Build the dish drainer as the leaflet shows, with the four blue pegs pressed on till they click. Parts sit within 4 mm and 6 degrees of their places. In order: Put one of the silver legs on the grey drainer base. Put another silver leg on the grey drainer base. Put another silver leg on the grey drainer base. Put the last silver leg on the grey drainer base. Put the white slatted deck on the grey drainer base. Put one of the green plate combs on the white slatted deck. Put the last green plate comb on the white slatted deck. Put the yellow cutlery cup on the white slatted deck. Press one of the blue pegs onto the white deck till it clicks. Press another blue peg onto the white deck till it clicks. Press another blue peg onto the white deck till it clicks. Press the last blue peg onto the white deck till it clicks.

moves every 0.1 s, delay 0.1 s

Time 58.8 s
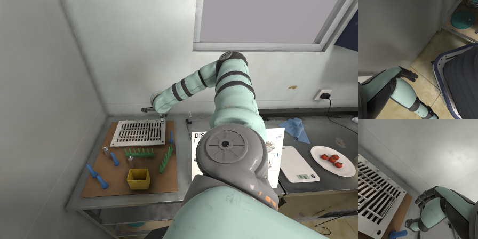C541 R479627396498600501511499599040t513513605i518566606m503565605e536541359 L445740183569573504573432489080t513510603i518411604m503410605e465629164 E441540

R471508467499502493500
R467509464499503491500
R465509463498503490500
R465510462498503489500e445510497
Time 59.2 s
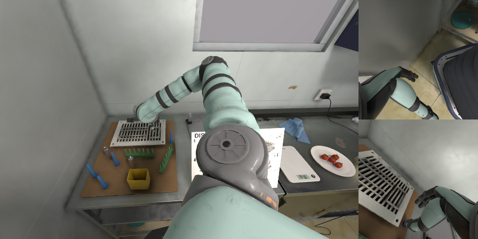C541 R467631382510600499514500599040t513513605i518566606m503565605e518547361 L445740183569573504573432489080t513510603i518411604m503410605e465629164 E441540

R466510462498503489500
R466510462498503490500
R467510462498503490500
R470510465499502492500
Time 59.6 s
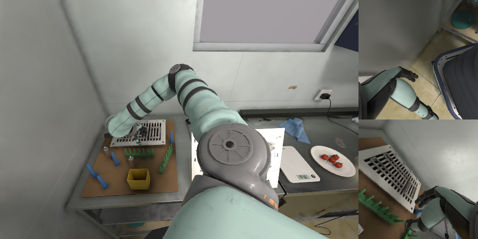C541 R454636368524597495518500598040t513513605i518566606m503565605e500551358 L445740183569572504572432489080t513510603i518411604m503410605e465629164 E441540

R474512470499502494500
R483515480499501496500
R493515490
R499509496
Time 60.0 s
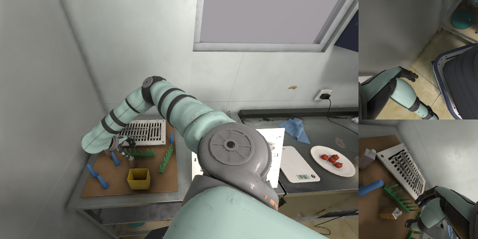C540 R443642355534594493521500598040t513513605i518566606m503565605e482557350 L445740183569572504572432489080t513510603i518411604m503410605e466629165 E441540

hold
hold
hold
hold
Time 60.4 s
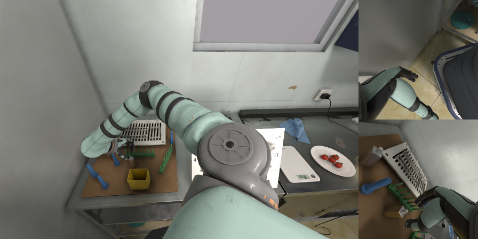C540 R442644354534594493521500598040t513513605i518566606m503565605e481559349 L445740183569572505572432489080t513510603i518411604m503410605e465629164 E441540

hold
R501499500
R501500501
hold
hold
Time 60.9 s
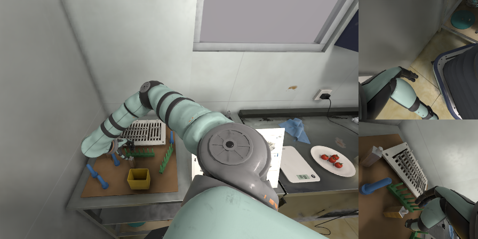C540 R442645355534594493521500598040t513513605i518566606m503565605e481560349 L445740183569572505572432489080t513510603i518411604m503410605e465629164 E441540

R501498499
hold
R501504500
R501514500
R501522499t500502500i500499500
R501527499t500506499i500496499m500498499
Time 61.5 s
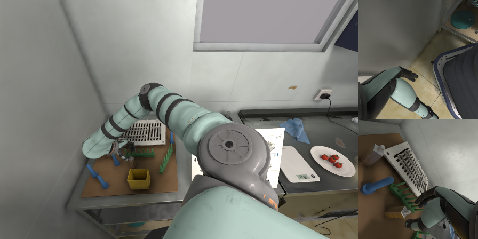C540 R442649355534594493521500598040t513513605i518566606m503565605e480564348 L445740183569572505572432489080t513510603i518411604m503410605e465629164 E441540

R500526499500500501500t500503500i500497500m500498500
R500520500t500502500m500499500
R501512500t500505500i500497500m500498500
Rt499500500i500499500m500500501
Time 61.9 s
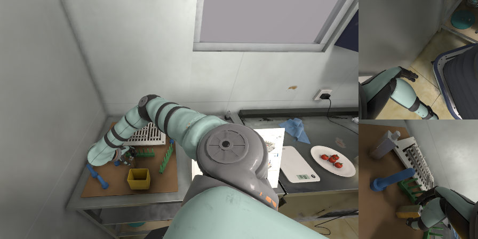C540 R442660355534594493521500598034t513517604i518563605m503564605e479571345 L445740183569572504572432489080t513510603i518411604m503410605e465629164 E441540

Rt500504500i500497500m500498500
Rt500498500i500501500
Rt500504500i500495500m500494500
R501499499t500504500i500495500
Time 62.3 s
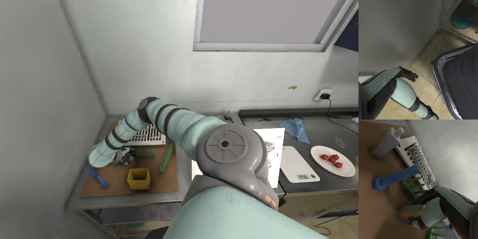C540 R442661355533594493521500598029t513519604i518560605m503561605e479572345 L445740183569572505572432489080t513510603i518411604m503410605e465629164 E441540

Ri500495500m500495500
Rt500504500i500495500m500495500
Rt500504500i500495500m500495500
Ri500495500m500495500
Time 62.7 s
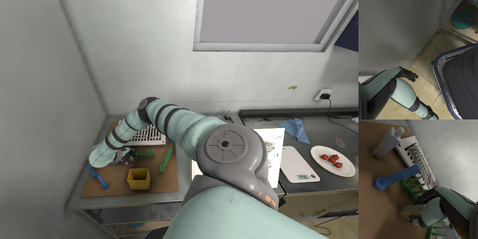C540 R442661354533594493521500598019t513524604i518555606m503555605e479572345 L445740183569572505572432489080t513510603i518411604m503410605e465629164 E441540

Rt500499500i500500499
Rt500504499i500497499m500499499
Rt501510497i500495498m500499498
Rt501513496i500493498m500498498
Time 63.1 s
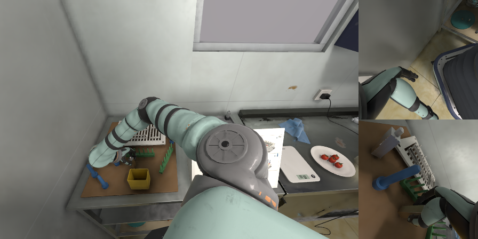C540 R442661354533594493521500598017t513524605i518553605m503553605e479572345 L445740183569572505572432489080t513510603i518411604m503410605e465629164 E441540

Rm500497499
Ri499493498
Rt501510497
hold
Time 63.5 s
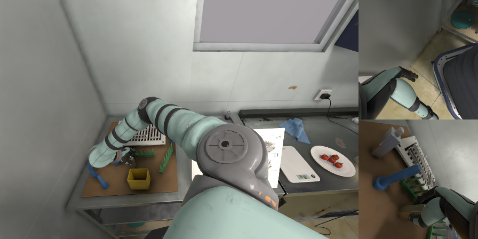C540 R442661354533594493521500598016t513525604i518553605m503554605e479572345 L445740183569572505572432489080t513510603i518411604m503410605e465629164 E441540

hold
R501487500
R501474501
R502463503500501500500
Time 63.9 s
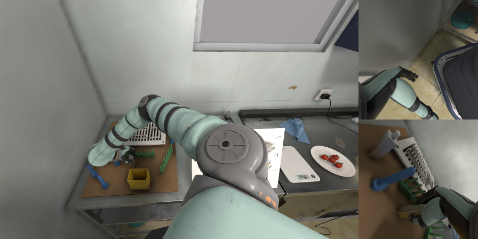C540 R442656355533594493521500598016t513525604i517553605m503554605e480568347 L445740183569572505572432489080t513510603i518411604m503410605e465629164 E441540

R503455508500502500500
R506454518500504499500
R510459528500508499500
R513469538500511500500
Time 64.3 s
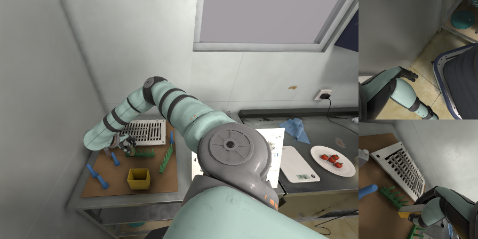C540 R445637362532594491527500596015t513525604i517553605m503554605e486554352 L445740183569572505572432489080t513510603i518411604m503410605e465629165 E441540

R515479545500513499500
R517488548500514499500
R517495549501514500500
R518498550501514500500
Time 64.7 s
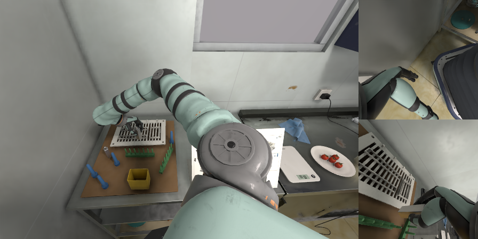C541 R451632383530594484547500588015t513525604i517553605m503554605e491553355 L445740183569572504572432489080t513510603i518411604m503410605e465629164 E441540

R520498549501514500500
R525499546501514500500
R530499542502513500500t500509498i500492498
R537499536502514500500
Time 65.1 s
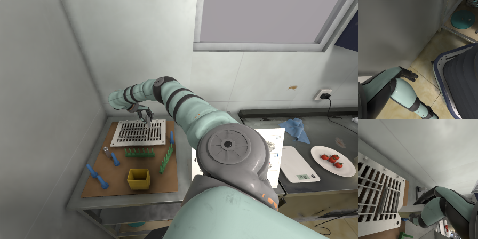C541 R462631404526594478565500576016t513525604i517553605m503554605e491560354 L445740183569572504572432489080t513510603i518411604m503410605e465629164 E441540

R543499528501514500500
R549498516501513500500
R553498506501514499500
R553498496501514499500
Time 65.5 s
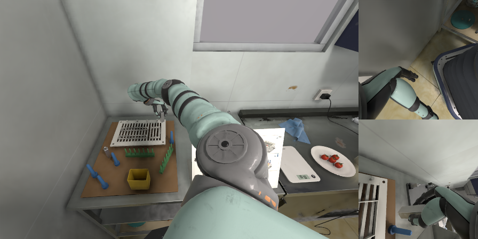C541 R483632412521594473580499560016t512524604i518552605m503553605e501561358 L445740183569572504572432489080t513510603i518411604m503410605e465629164 E441540

R552498488501514500500
R551498483500515500500
R550498480500515499500
R549499479500514499500
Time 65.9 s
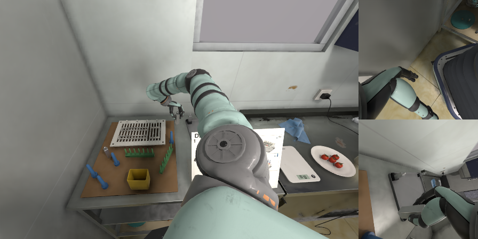C541 R505632406515594471591498541016t512524604i518552605m503553605e521553361 L445740183569573504573432489080t513510603i518411604m503410605e465629164 E441540

R548503479499514500500
R546512480499513500500
R541522482500511500500t501511497
R530531486500508500500
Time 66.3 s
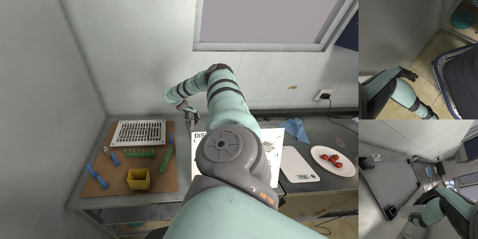C541 R525638397509595469597498523016t512524604i518552605m503553605e534550360 L445740183569573505573432489080t513510603i518411604m503410605e465629164 E441540

R518536491499505500500
R509531495500503500500
R503522497
R501511498
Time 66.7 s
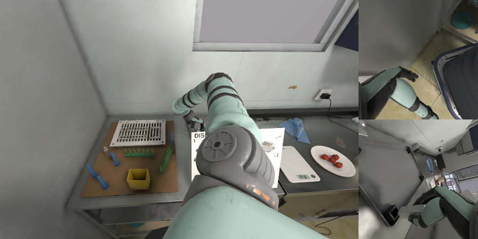C541 R530652395508594468598498518016t512525604i518552605m503553605e533559360 L445740183569573504572432489080t513510603i518411604m503410605e465629164 E441540

R500501499
hold
hold
hold
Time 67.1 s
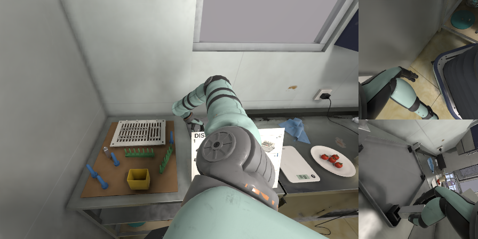C541 R530653395507594468598498518016t512525604i518552605m503553605e533559360 L445740183569573504573432489080t513510603i518411604m503410605e465629164 E441540

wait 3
R499498498
Re496499501
R500498499
hold
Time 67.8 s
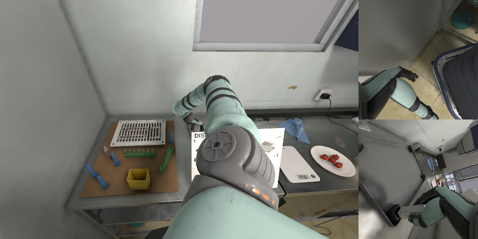C541 R529653395507594468598498518016t512525604i518552605m503553605e532559361 L445740183569573504573432490080t513510603i518411604m503410605e464629164 E441540

R500499499500500499500
R500500499500501499500
R501500499500501499500t502511497
R501501499500501499500
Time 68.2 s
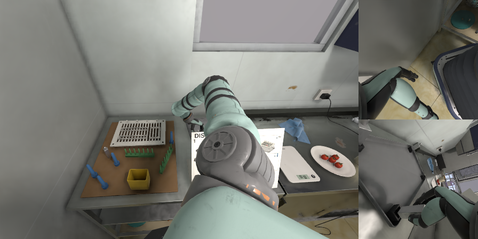C541 R530653395508594468598497517016t512525604i518552605m503553605e531560361 L445740183569573504573432489080t513510603i518411604m503410605e464629164 E441540

R500503498500501499500
R500505498
R500506499
R499506499
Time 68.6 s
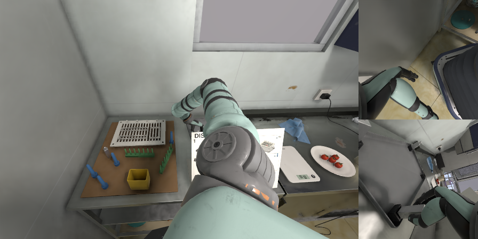C541 R530656395509594467599496516016t513525604i518552605m503553605e530562360 L445740183569573504573432489080t513510603i518411604m503410605e464629164 E441540

R500507499
R500507499
R500506499
R500506499
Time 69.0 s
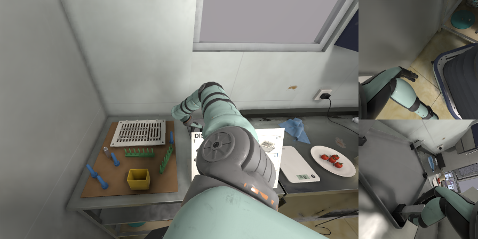C541 R530660395509594467599496516016t513525604i518552605m503553605e528566360 L445740183569573504573432489080t513510603i518411604m503410605e464629164 E441540

R500505499
hold
hold
hold
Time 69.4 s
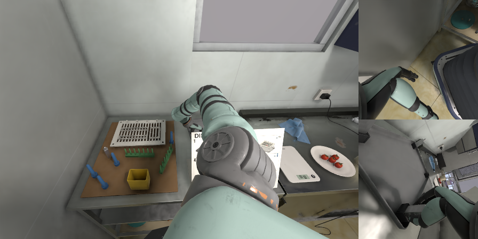C540 R530662395509594467599496516015t512525604i518553605m503553605e527568360 L445740183569573504573432489080t513510603i518411604m503410605e464629165 E441540

Rt502508498i500495498m500498499
Rt501503500i500498500m500499500
Rt500499500i500501500m500501500
R500498499t500499500i500501500m500501500
Rt500498500i500502500m500502500
Rt500498500i500502500m500503500
Rt500494500i500506500m500506500
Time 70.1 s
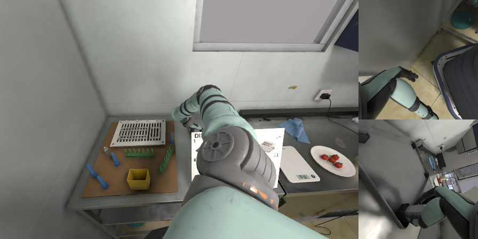C541 R530662395509594467599496516021t512522605i518555606m503556605e527568360 L445740183569573504573432489080t513510603i518411604m503410605e465629164 E441540

Rt500490500i500510500m500510500
Rt500492500m500508500
hold
hold
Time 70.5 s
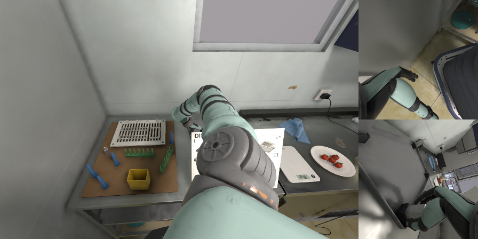C541 R530662395509594467599496516038t512514605i518564606m503565605e527568360 L445740183569573504573432489080t513510603i518411604m503410605e465629164 E441540

hold
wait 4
R500486499
R499472499
R494461500500499500500
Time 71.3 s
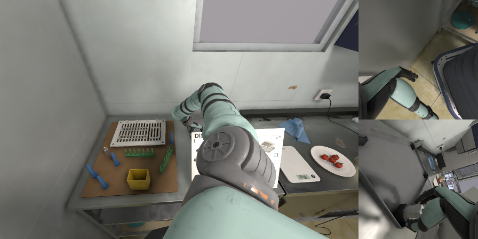C541 R530657395509594468599496517040t512513605i518565606m503566605e530563360 L445740183569573504573432490080t513510603i518411604m503410605e465629164 E441540

R486456501500497500500
R473462503500492501500
R461471505500487502500
R458484506500484503500
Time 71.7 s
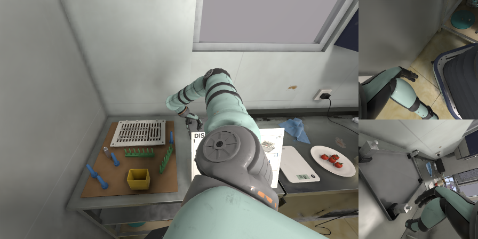C540 R521642397510595469597498525040t512513605i518565606m503566605e531554361 L445740183569573505573432489080t513510603i518411604m503410605e464629165 E441540

R459494506500482504500
R462497505501482504500
R464498504501482504500
R465498504501482503500
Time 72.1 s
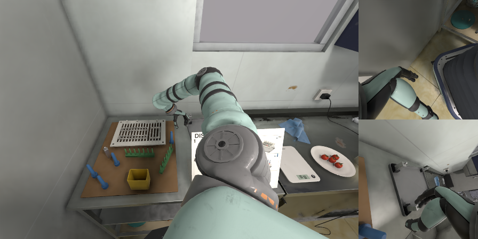C541 R502640400514595473584503553040t512513605i518565606m503566605e524553361 L445740183569573504572432489080t513510603i518411604m503410605e465629164 E441540

R464498504502482504500
R463498502502481504500
R464498501501481504500
R464498500501482504500
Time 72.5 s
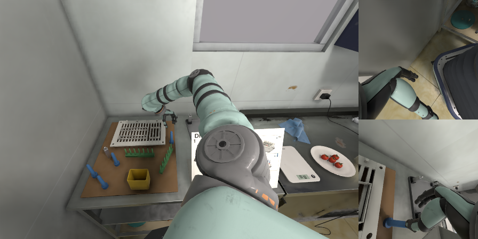C541 R485640402515597479566506575040t512513605i518565606m503566605e517555361 L445740183569572504572432489080t513510603i518411604m503410605e465629164 E441540

R464498498501482504500
R464498497501482504500e488500498
R465498495501482504500e489500498
R465498492502482505500e490502499
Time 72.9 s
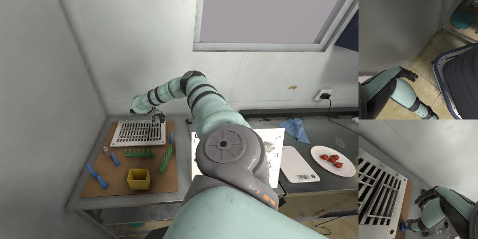C541 R471640402515597484545508589040t512513605i518565606m503566605e513556361 L445740183569572504572432489080t513510603i518411604m503410605e465629164 E441540

R465498491502482505500e491500498
R465498489501482504500
R466497488501482504500
R467498485501481504500
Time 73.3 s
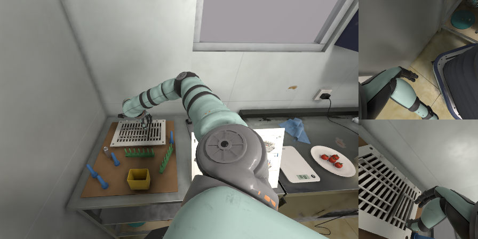C541 R453640398513599490515508599040t512513605i518565606m503566605e507557360 L445740183569572504572432489080t513510603i518411604m503410605e465629164 E441540

R468498484501482504500
R468498482501482504500
R470498481501482504500
R470499480501482505500
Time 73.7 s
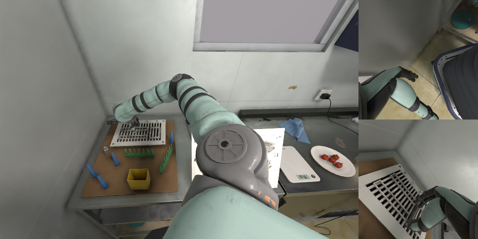C541 R439639390510599495486506599040t512513605i518565606m503566605e503558359 L445740183569572504572432489080t513510603i518411604m503410605e465629164 E441540

R470499479501482505500
R471498479501482504500
R471498478501481504500
R469498476501481504500
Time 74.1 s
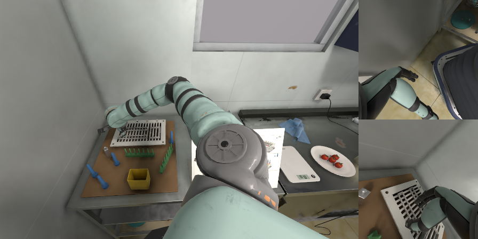C541 R427639383505600498462504592040t512513605i518565606m503566605e500560358 L445740183569572504572432489080t513510603i518411604m503410605e465629164 E441540

R465499474500483504500e482504493
R463500474500487503500e477505490
R465501475501490503500e475508488
R475508481501494502500
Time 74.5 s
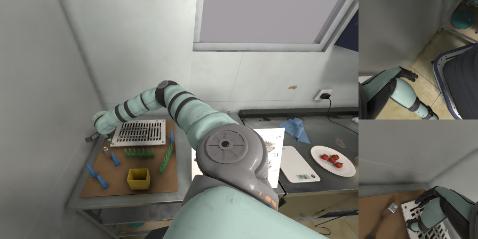C541 R409640371501600500440500580040t512513605i518565606m503566605e490563353 L445740183569572504572432489080t513510603i518411604m503410605e465629164 E441540

R488513489
R497510496
hold
hold
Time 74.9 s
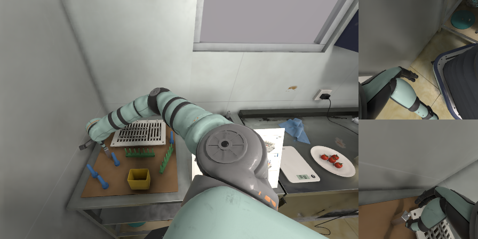C540 R405645368500600500439500579040t512513605i518565606m503566605e487567351 L445740183569572505572432489080t513510603i518411604m503410605e465629165 E441540

hold
hold
hold
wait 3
R501509500
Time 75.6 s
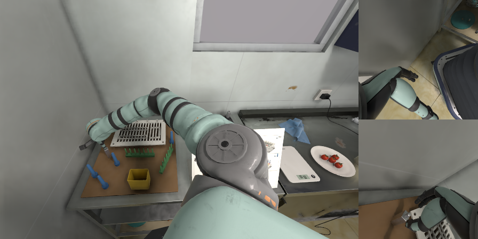C540 R405645368500600500439500579040t512513605i518565606m503566605e487567351 L445740183569572505572432489080t513510603i518411604m503410605e465629164 E441540

R501520500t500504500i500496500m500497500
R501525500t501504500i500497500m500499500
R501526499t501508499i500495499m500497499
R501523499t500501500i500498500m500499500
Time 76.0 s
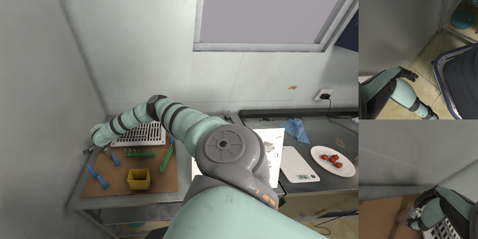C540 R405656368500600500439500579033t513517604i518562605m503564605e485574348 L445740183569572504572432489080t513510603i518411604m503410605e465629164 E441540

R501517499i500499500m500498500
R501508499i500501500
Rt500499500
hold
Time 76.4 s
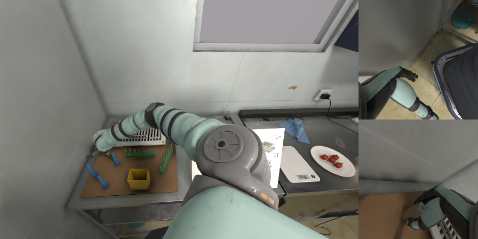C540 R406661368500600500439500579032t513517604i518562605m503562605e484578346 L445740183569572505572432489080t513510603i518411604m503410605e465629165 E441540

Rt500503500i500497500m500497500
Rt500505500i500495500m500495500
Rm500495500
Rt500504500i500495500m500495500
Rt500504500i500495500m500495500
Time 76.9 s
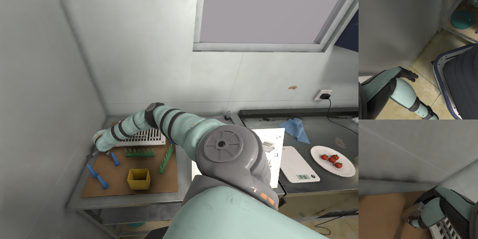C540 R406661368500600500439500579023t513521604i518557605m503557605e484578346 L445740183569572505572432489080t513510603i518411604m503410605e465629165 E441540

Rt500504500i500495500m500495500
Rt500504500i500495500m500495500
Rt500502500i500499500m500499500
Rt500506498i500497499m500499499
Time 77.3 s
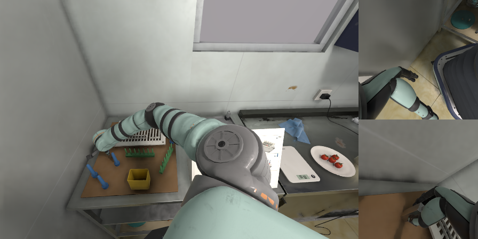C540 R406661368500600500439500579017t513523605i518553606m503553606e484578346 L445740183569572505572432489080t513510603i518411604m503410605e465629165 E441540

Rt501511497i499495498m500498499
Ri499493497m501497498
Rt501511497i499492497m501495498
Ri500492498
